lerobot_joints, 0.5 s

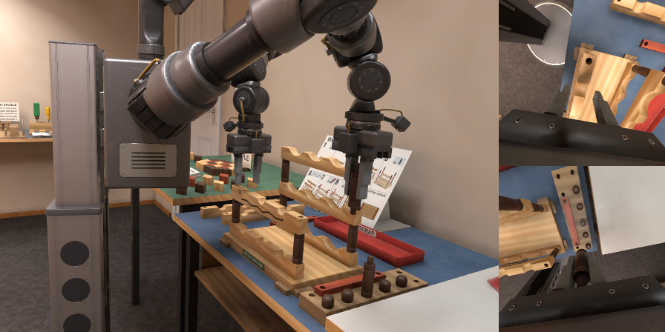R joints 136 49 -127 122 -74 24 -39, 435 -355 254, 0 1 -100, 27 -96 -1, 22. L joints 120 -8 -99 127 -62 16 153, 300 -21 201, 0 1 -100, 96 27 0, 44. Torso joints 664. Base. Camera 44 -1050 439, 24 95 -19, 97 -24 5
{"right_j1.pos": 135.8, "right_j2.pos": 48.7, "right_j3.pos": -127.3, "right_j4.pos": 122.2, "right_j5.pos": -74.1, "right_j6.pos": 24.1, "right_j7.pos": -38.7, "right_grip.pos": 20, "left_j1.pos": 120.2, "left_j2.pos": -7.9, "left_j3.pos": -98.6, "left_j4.pos": 127.1, "left_j5.pos": -61.8, "left_j6.pos": 16.3, "left_j7.pos": 152.7, "left_grip.pos": 40, "t1.pos": 664.2, "forward.pos": 0.0, "left.pos": 0.0, "turn_left.pos": 0.0}

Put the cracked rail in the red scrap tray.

{"right_j1.pos": 135.4, "right_j2.pos": 48.8, "right_j3.pos": -127.7, "right_j4.pos": 121.0, "right_j5.pos": -74.4, "right_j6.pos": 23.6, "right_j7.pos": -40.2, "right_grip.pos": 0, "left_j1.pos": 119.7, "left_j2.pos": -7.8, "left_j3.pos": -98.9, "left_j4.pos": 127.4, "left_j5.pos": -61.7, "left_j6.pos": 15.6, "left_j7.pos": 152.7, "left_grip.pos": 40, "t1.pos": 664.2, "forward.pos": 0.0, "left.pos": 0.0, "turn_left.pos": 0.0}
